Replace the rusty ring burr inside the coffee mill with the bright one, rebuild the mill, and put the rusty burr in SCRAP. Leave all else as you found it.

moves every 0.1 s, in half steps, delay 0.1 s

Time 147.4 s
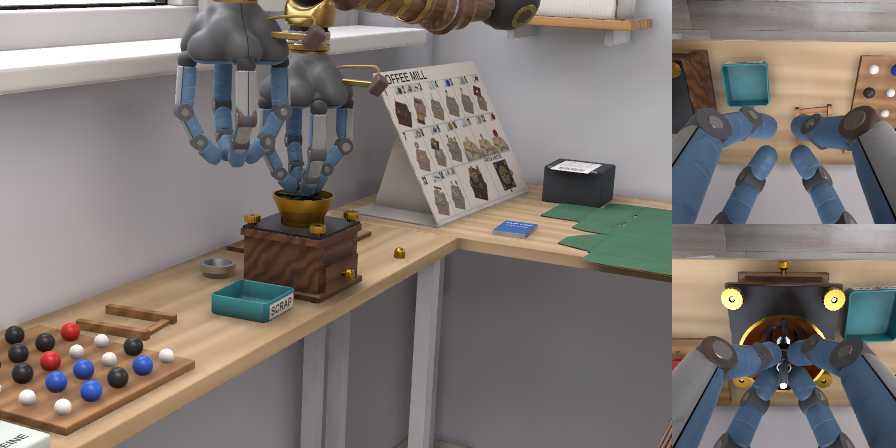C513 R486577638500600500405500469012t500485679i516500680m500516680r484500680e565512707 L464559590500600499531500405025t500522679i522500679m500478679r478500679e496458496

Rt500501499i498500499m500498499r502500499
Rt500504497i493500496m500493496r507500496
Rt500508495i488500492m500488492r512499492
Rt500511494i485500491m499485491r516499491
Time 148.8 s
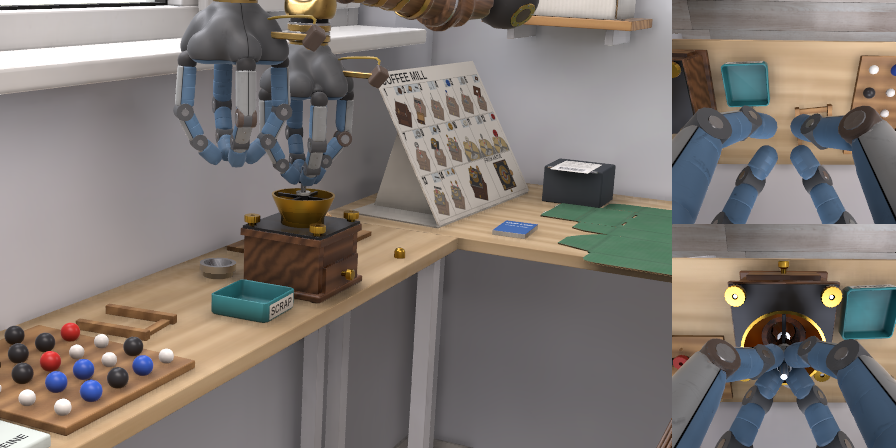C513 R486572638500600500405500469009t500486678i515499678m501514678r486500679e564511707 L464559590500600499531500405025t500522679i522500679m500478679r478500679e496458496

R504468502
R506470507
R518484528
R533504553e538510533
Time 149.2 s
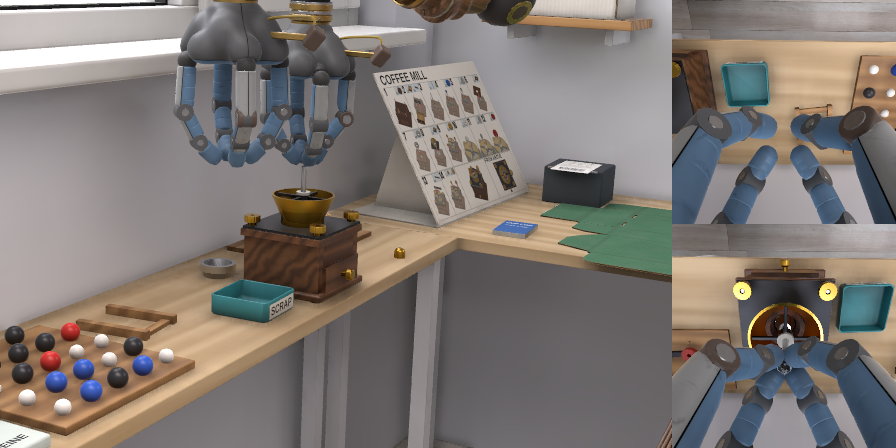C513 R488567642500600500405500469009t500486678i515499678m501514678r486500679e565511709 L464559590500600500531500405025t500522679i522500679m500478679r478500679e496458496

R544528567e558518538
R545548574e569524532
R544564571i486502492m498487493r514498492e571524526
R541570568e567520522
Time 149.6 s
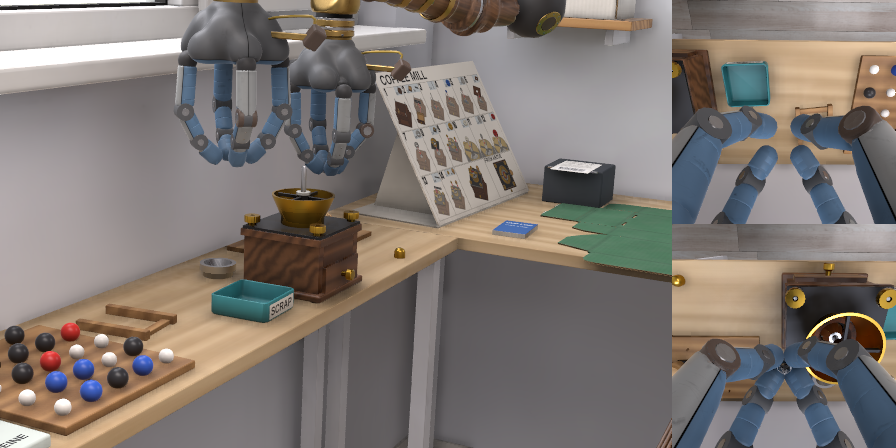C513 R497579658499600500405499469009t500486678i515500678m500514678r486500679e581516717 L464559590500600499531500405025t500522679i522500679m500478679r478500679e496458496

R538576560e561516515
R535580554e552514511
R528584544e540512505
R522584534e527510499
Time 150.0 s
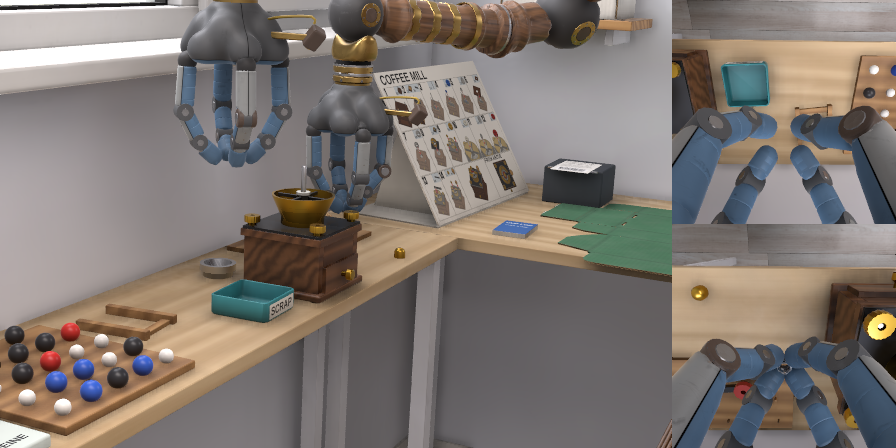C513 R503595668500600500405500469009t500486678i515500678m500514678r486500679e594520720 L464559590500600500531500405025t500522679i522500679m500478679r478500679e496458496

R513570519
R507554508
R504542502
R503534499
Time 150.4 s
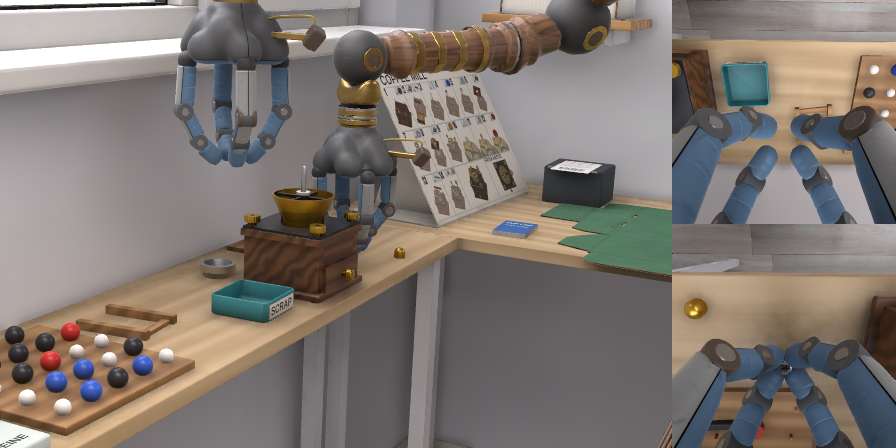C513 R505610671500600500405500469009t500486678i515500678m500514678r486500679e597522718 L464559590500600499531500405025t500522679i522500679m500478679r478500679e496458496

R503520499
hold
hold
hold
hold
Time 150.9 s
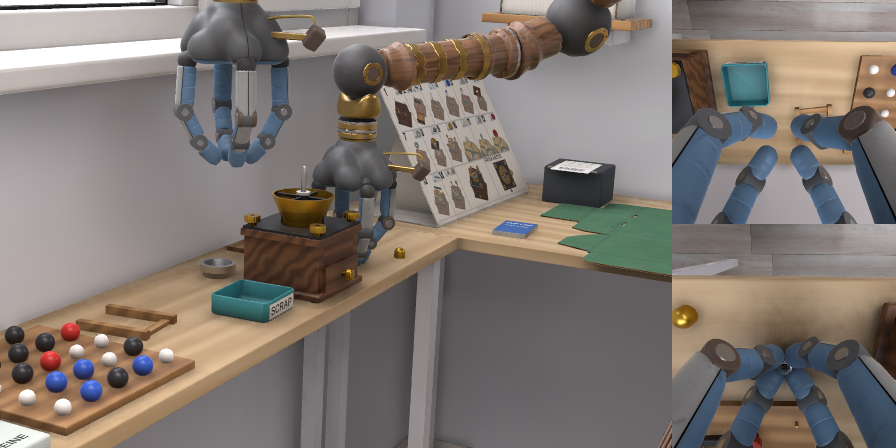C513 R505611670500600500405500469009t500486678i515500678m500514678r486500679e597522717 L464559590500600499531500405025t500522679i522500679m500478679r478500679e496458496

hold
R502498501
hold
R502498501
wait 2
Rt500505497i493501496m499493496r507499496
Rt500501500i499500500m500499500r501500500
Rt500499500i501500500m500501500r499500500
Rt500498500i502500500m500502500r499500500
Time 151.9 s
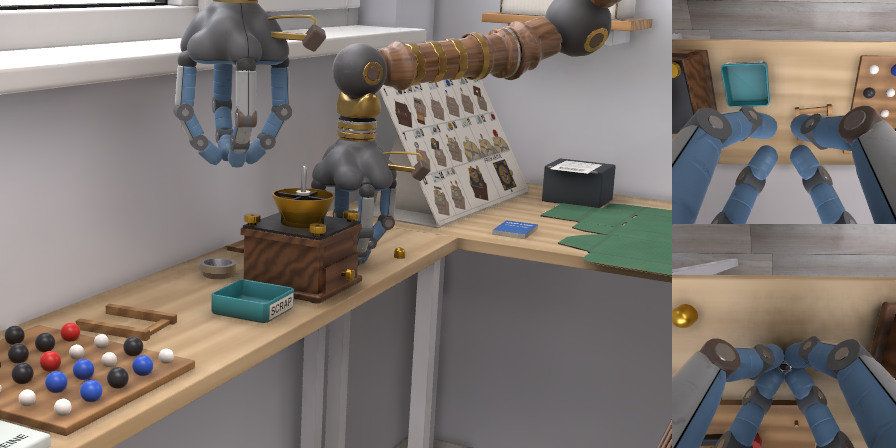C513 R505611670500600500405500469011t500485679i516500679m500516679r485500679e597522717 L464559590500600499531500405025t500522679i522500679m500478679r478500679e496458496

Rt500498499i502500499m500502499r498500499
Rt500497499i503500499m500503499r497500499
Rt500495500i505500500m500505500r493500500
Rr494500500
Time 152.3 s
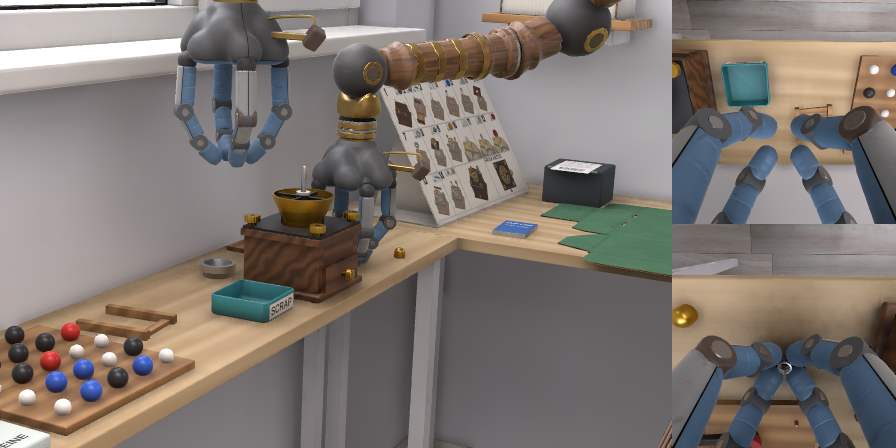C513 R505611670500600500405500469016t500482678i518500678m500518678r483500678e597522717 L464559590500600499531500405025t500522679i522500679m500478679r478500679e496458496

Rt500496501
hold
Rt500499500
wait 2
R502474501
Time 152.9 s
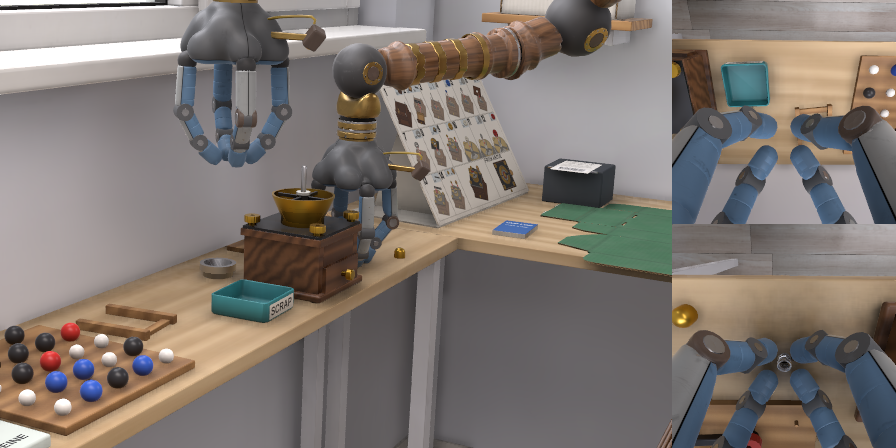C513 R505611670500600500405500469024t500478679i522500679m500522679r478500678e597522717 L464559590500600499531500405025t500522679i522500679m500478679r478500679e496458496

R500446500t500498500i502500500m500502500r499500500
R496430494
R491424482t500499500e473488510
R484420468e459486503
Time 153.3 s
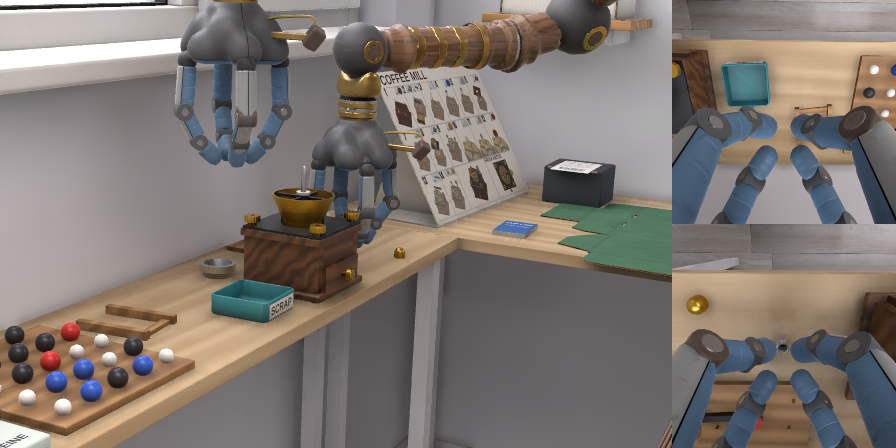C513 R504599669499600500405499469027t500476679i523500679m500523679r477500678e595521720 L464559590500600499531500405025t500522679i522500679m500478679r478500679e496458496

R477420459e448486494
R473422450e440484487
R470424446e435480483
R469428444498500499500e431478481
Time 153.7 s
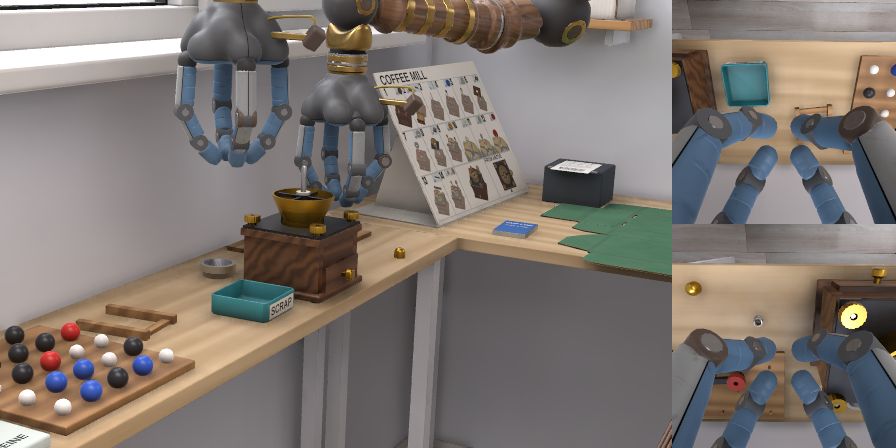C513 R498582659500600500405500469027t500476679i524500679m500523679r477500678e583517717 L464559590500600499531499405025t500522679i522500679m500478679r478500679e496458496

R467430443
R466434440
R467442438500498500500
R472462447
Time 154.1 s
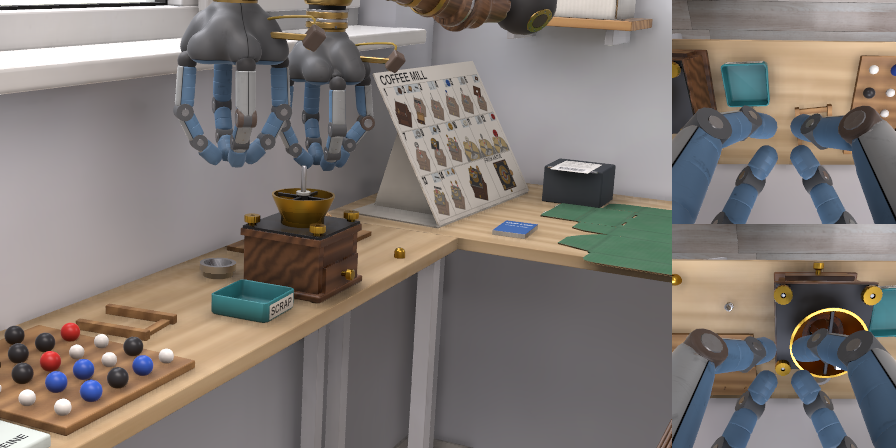C513 R489565644501600500405501468027t500476679i524500679m500523679r477500678e567512711 L464559590500600499531499405025t500522679i522500679m500478679r478500679e496458496

R477482459
R489494477
hold
hold
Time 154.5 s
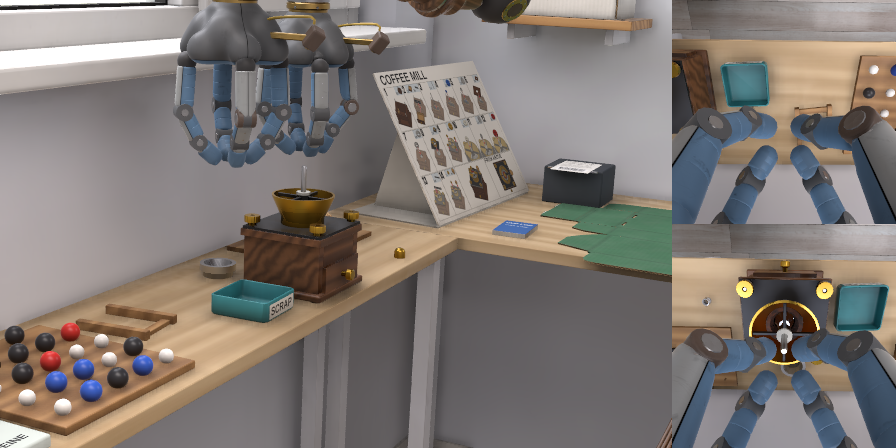C513 R486563638501600500405501468027t500476679i524500679m500523679r477500678e562509707 L464559590500600499531500405025t500522679i522500679m500478679r478500679e496458496

R504498502
R502502501
R502526501e502500501
R504550502e510506498
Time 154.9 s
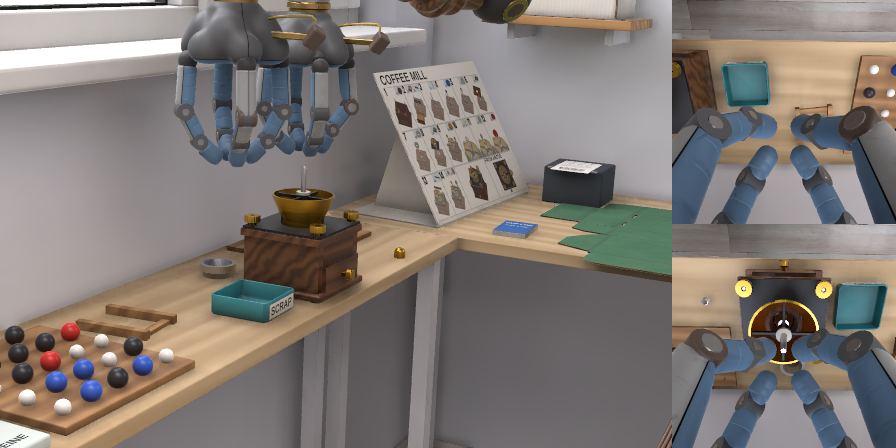C513 R486566638501600500405501468027t500476679i524500679m500523679r477500678e562510708 L464559590500600499531500405025t500522679i522500679m500478679r478500679e496458496

R503554503e511510494
R504546502e510508493
R504542502e507508494
R502536501499500502500e505506494
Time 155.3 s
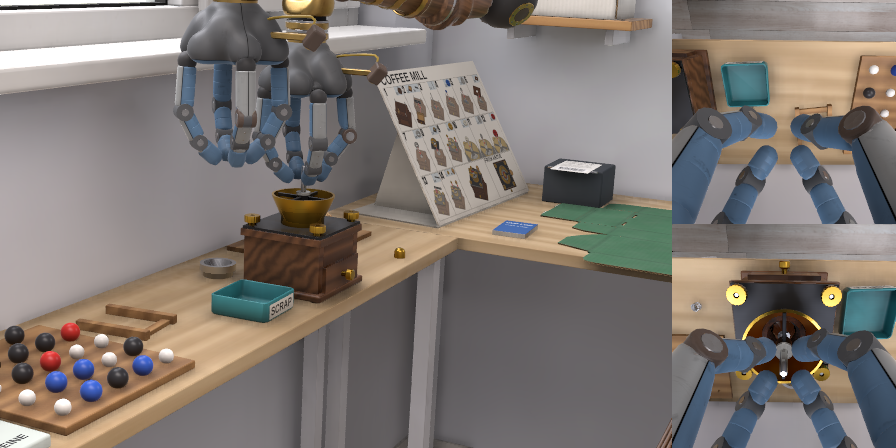C513 R486577638501600500405501468027t500476679i524500679m500523679r477500678e565512706 L464559590500600499531500405025t500522679i522500679m500478679r478500679e496458496

R502522501
hold
hold
hold
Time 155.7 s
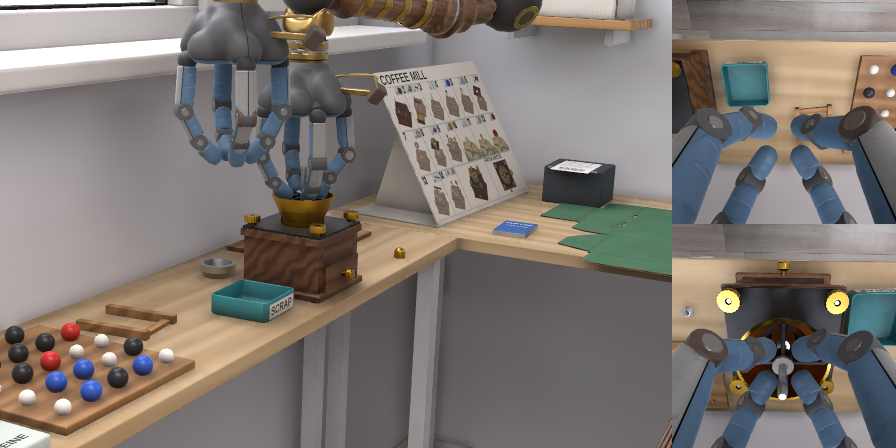C513 R486580638500600500405500468027t500476679i524500679m500523679r477500678e565513706 L464559590500600499531500405025t500522679i522500679m500478679r478500679e496458496

Rt500505500i495500500m500495500r504500500
hold
Rt500505500i495500500r504500500
Rt500505500i495500500m500495500r505500500
Rt500499500i495500500m500495500r505500500
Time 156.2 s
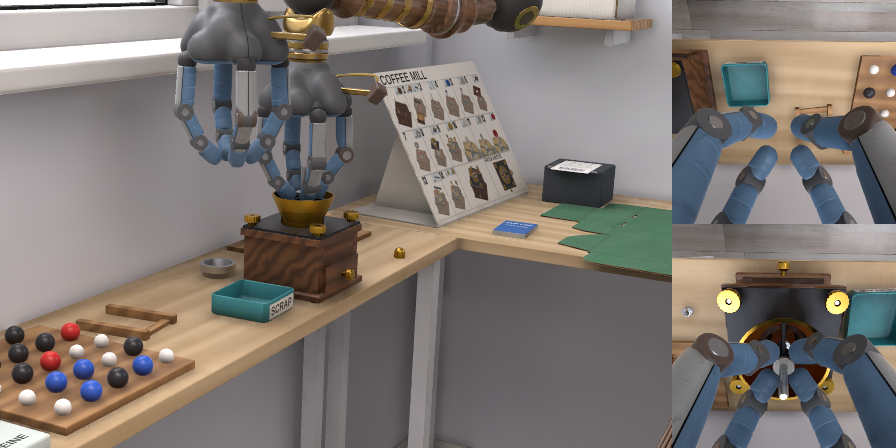C513 R486580638500600500405500468019t500481679i519500679m500519679r480500679e566513706 L464559590500600499531500405025t500522679i522500679m500478679r478500679e496458496

Rt500499500i499500500m500497500r502500500
Rt500504498i495500497m500495497r504500497
Rt500507497i494500496m500495496r505500496
hold
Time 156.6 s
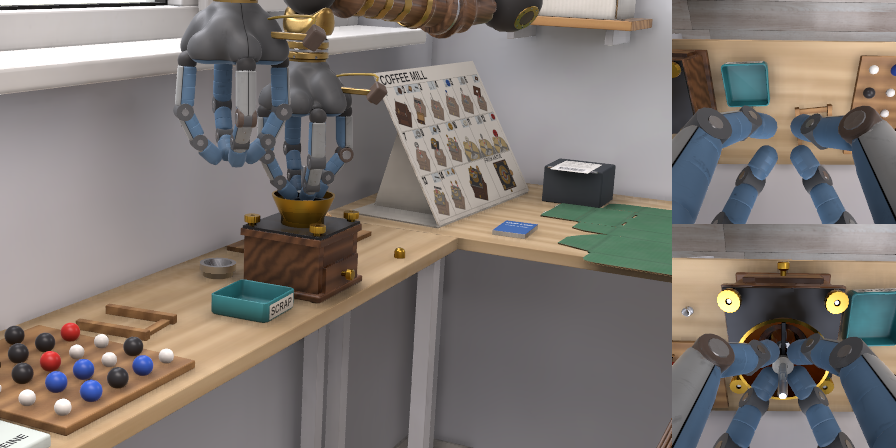C513 R486580638500600500405500468016t500482679i517500679m500517679r482500678e566513706 L464559590500600499531500405025t500522679i522500679m500478679r478500679e496458496

hold
hold
R504484502t500504498
R504468502
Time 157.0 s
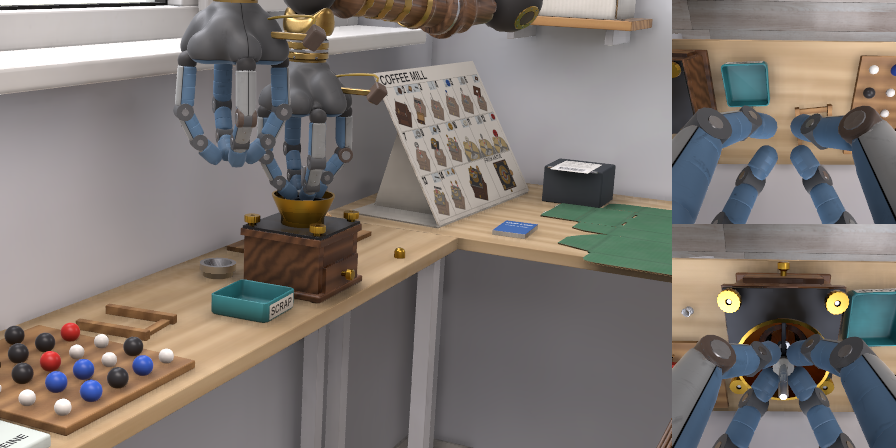C513 R486578638500600500405500468016t500482679i517500679m500518679r482500678e565513706 L464559590500600499531500405025t500522679i522500679m500478679r478500679e496458496

R502462501
R502464501
R504466502
R505466504
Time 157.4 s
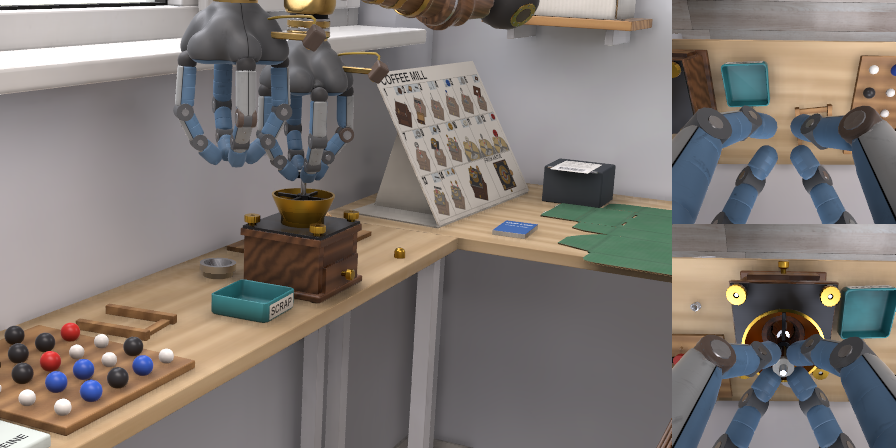C513 R486571638500600500405500468016t500482679i517500679m500518679r482500678e564511707 L464559590500600499531500405025t500522679i522500679m500478679r478500679e496458496

R512468521
R525478540e520500529
R536510556e541512535
R540540565e559522530
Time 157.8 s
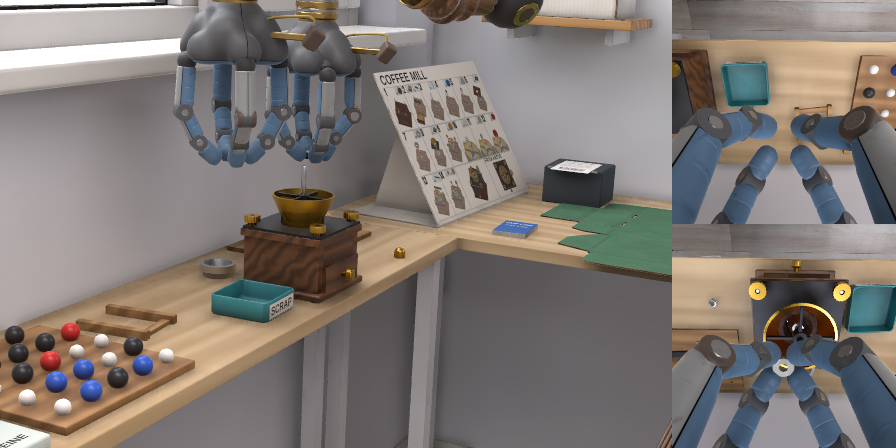C513 R491569648500600499405499468016t500482679i517500679m500518679r482500678e570513713 L464559590500600500531500405025t500522679i522500679m500478679r478500679e496458496

R542556566e564524523
R540562561e561520520
R538566557e558518518
R536568556
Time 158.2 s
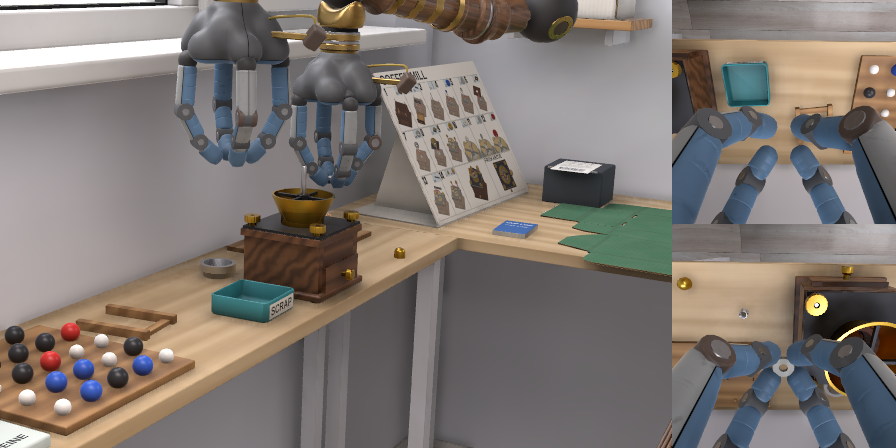C513 R498582660500600499405499468016t500482679i517500679m500518679r482500678e586518718 L464559590500600500531500405025t500522679i522500679m500478679r478500679e496458496

R531568552
R528566544
R521558532
R512544517
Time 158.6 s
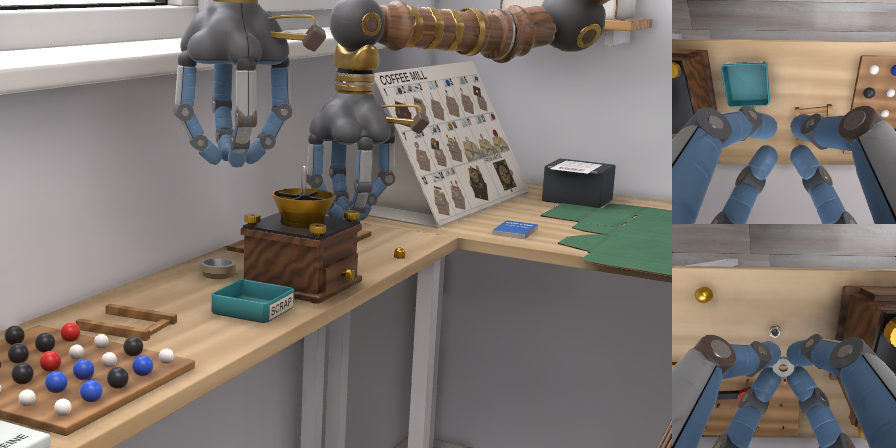C513 R504597669500600499405500468016t500482679i517500679m500518678r482500678e596521719 L464559590500600499531500405025t500522679i522500679m500478679r478500679e496458496

R506524507
hold
hold
hold
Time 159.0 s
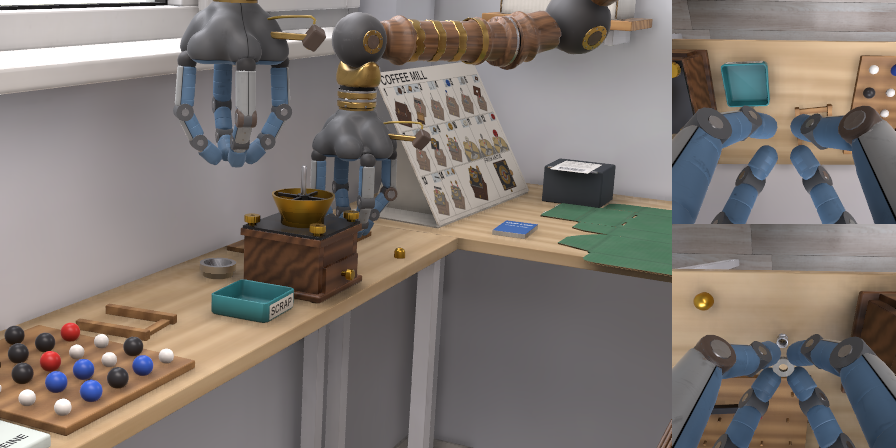C513 R504600670500600500405500468016t500482679i517500679m500518679r482500678e597521719 L464559590500600499531500405025t500522679i522500679m500478679r478500679e496458496

R504516502
R503536503
R504536502501500498500
R504528502
